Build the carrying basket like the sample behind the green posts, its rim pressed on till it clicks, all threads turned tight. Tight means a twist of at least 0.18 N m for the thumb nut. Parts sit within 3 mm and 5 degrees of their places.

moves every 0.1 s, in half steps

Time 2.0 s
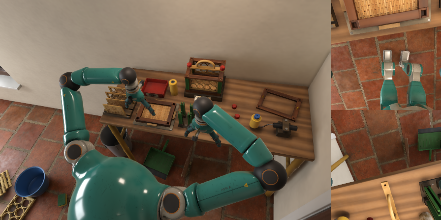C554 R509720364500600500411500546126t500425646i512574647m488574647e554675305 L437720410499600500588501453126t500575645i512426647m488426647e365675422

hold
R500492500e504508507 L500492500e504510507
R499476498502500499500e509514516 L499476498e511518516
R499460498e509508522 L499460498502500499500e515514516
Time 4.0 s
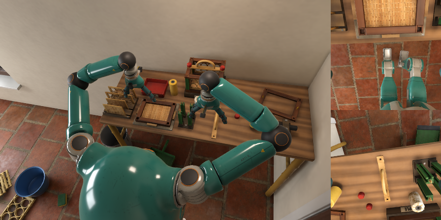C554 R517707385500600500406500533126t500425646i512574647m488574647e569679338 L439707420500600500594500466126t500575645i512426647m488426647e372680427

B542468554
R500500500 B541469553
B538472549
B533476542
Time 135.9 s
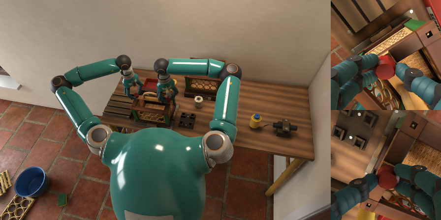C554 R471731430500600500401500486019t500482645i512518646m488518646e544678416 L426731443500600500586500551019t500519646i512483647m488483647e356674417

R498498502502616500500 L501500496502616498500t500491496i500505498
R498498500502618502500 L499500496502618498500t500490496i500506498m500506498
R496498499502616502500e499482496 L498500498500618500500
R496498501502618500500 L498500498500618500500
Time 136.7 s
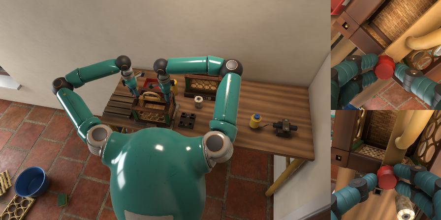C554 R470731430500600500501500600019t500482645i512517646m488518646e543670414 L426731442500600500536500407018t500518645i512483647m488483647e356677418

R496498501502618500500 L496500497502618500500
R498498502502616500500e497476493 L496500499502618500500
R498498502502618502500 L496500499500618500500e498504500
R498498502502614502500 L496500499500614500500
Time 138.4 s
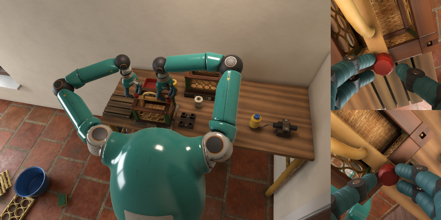C554 R469729431500600500581500559022t500481645i512519647m488520647e542663412 L425729442499600500446500416025t500521645i512479647m488479647e356679418

R502498498498384498500t500499500i500501500e505522507 L502496498498382500500e499482496
R502496498500382500500t500498500 L504494501500382498500
R502504498498382500500i500501500 L502504500498380500500m500501500
R502498500500382500500e505520505 L502500500500380500500t500501500
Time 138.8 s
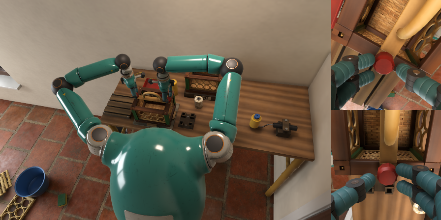C554 R470728430500600500507500600025t500479645i512520647m488520647e543669413 L426729442500600500531500405025t500521645i512479647m488479647e356677418

R502500500500382498500 L502500500500382500500
R502500500500380498500 L502498500500382500500
R502502500498382498500e499518506 L502500502500380500500e502486500
R502500502498382500500 L502500502500380500500
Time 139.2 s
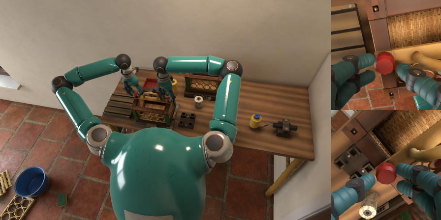C554 R470728431500600500428500569025t500478645i512520647m488520647e544673415 L426729443499600500593501464025t500522645i512479647m488480647e356674417

R502500500498380500500 L500500502500380498500
R500500500500382500500e499516504 L500500502500382498500e499490496
R500500502500382498500 L500500502498382500500
R500500502500382498500 L500498502498380500500
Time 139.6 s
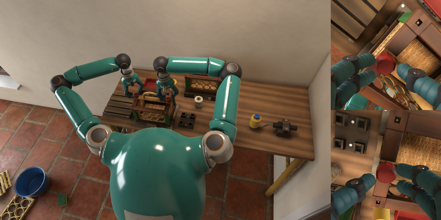C554 R470728431500600501401500488025t500478645i512520647m488520647e544676415 L426729443500600500587500549025t500522645i512479647m488480647e357672417

R500502502498382500500 L498502502500380500500e499490496
R500500502498382500500e502512502 L498500502500382500500
R498500502500380500500 L498498502500380500500
R498500502500382500500 L498498502500380500500
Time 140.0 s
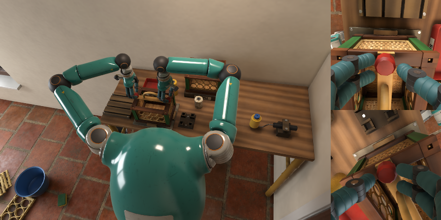C554 R470728431500600500445500416025t500478645i512520647m488520647e544680416 L426729443500600500518500598025t500522645i512479647m488480647e357670416

R498502500500382498500 L498500500500380500500e497486493
R498500500500382498500 L498502500500382498500
R498502500500380498500e500510502 L498502500500382498500
R498506500498382500500 L498506498498382500500
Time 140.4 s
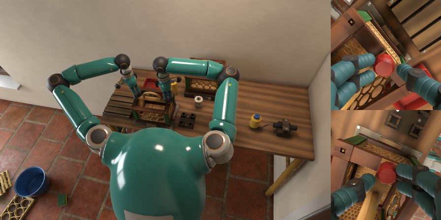C554 R470729431500600501529501404025t500478645i512520647m488520647e543683417 L425729443500600501436499577025t500522645i512479647m488480647e356668415

R498508500498382500500 L498506498498380500500e503488496
R498508500500384500500 L500508498500384500500
R500508498500400500500 L500508498500400500500
R500508498500424500500e500504500 L500508500500422498500
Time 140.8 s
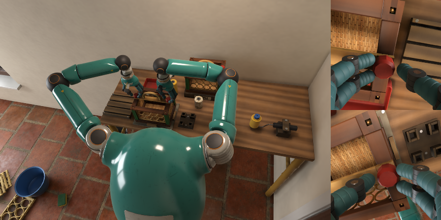C554 R470730431500600500588501453025t500478645i512520647m488520647e542687418 L425731443499600500400499509026t500522645i512479647m488479647e357666415

R498506500500456500500 L498506500500456498500m500500499
hold
R500500500
Lm500501500
Rt500504500m500496500 Lt500496500i500505500m500504500
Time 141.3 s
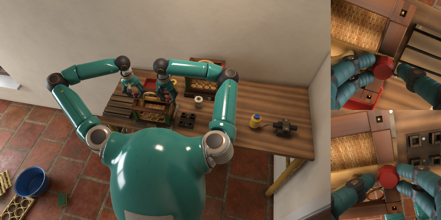C554 R470731431500600500593501464025t500478645i512521647m488520647e542687418 L425731443500600501400500496026t500522645i512479647m488479646e356666414

R500500500500506498500m500495500 L502500502498506502500t500495500i500506500m500505500
R502500500500518498500t500504500m500495500 L502500502498516502500t500495500i500503500m500499500
R502500502500540500500t500499500m500499499 L500500502500538500500t500498500i500500499m500499500
R500500502500562500500t500503499i500496499m500497499 L500500500500562500500t500497499i500504498m500503499
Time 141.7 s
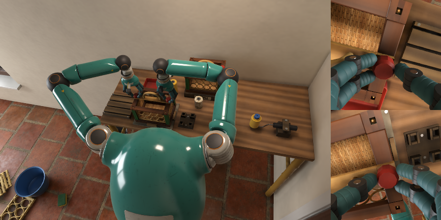C554 R470731431500600500587500450022t500481646i512521647m488518647e542686418 L425731443500600500401500510021t500518646i512481647m488480647e357667415

R500500502500586500500t500507498i500494498m500494498 L502500500500588500500t500494497i500508497m500507498
R502500502500606500500t500508497i500494498m500493498 L502500502500606500500t500493497i500509498e500504502
R502500502502616500500t500506498m500494498 L500500502500616500500t500494498i500506499m500505499
R502500500502616500500t500504498i500496499m500495498e505484497 L502500502500618500500
